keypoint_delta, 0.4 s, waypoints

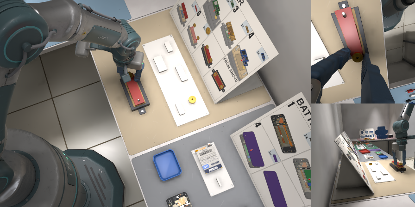R -129 978 458, -10 99 2, -98 -10 16, 35. Camera 1033, -2 94 34, 100 2 0

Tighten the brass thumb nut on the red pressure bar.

R501500498490500523519499430
